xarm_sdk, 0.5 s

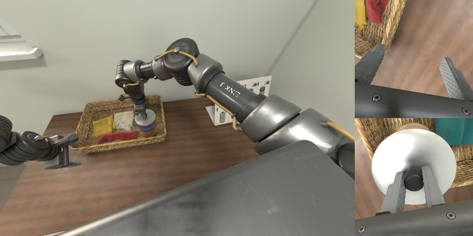R 587 19 215, 0 0 -100, 99 -15 0, 24. L 444 339 242, 26 -4 -97, -97 -3 -26, 80. Base. Camera 121 -23 773, 56 -19 -81, -32 -95 0
right.set_servo_cartesian([586.8, 18.9, 215.3, -180.0, -0.1, 81.4])
right.set_gripper_position(187)
left.set_servo_cartesian([444.2, 338.6, 242.2, -165.1, -2.7, -89.2])
left.set_gripper_position(618)
base.move(0.0, 0.0, 0.0)

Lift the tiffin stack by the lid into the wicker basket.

right.set_servo_cartesian([586.4, 18.6, 212.8, -180.1, -0.1, 81.4])
right.set_gripper_position(0)
left.set_servo_cartesian([443.4, 338.5, 242.7, -165.1, -2.7, -89.2])
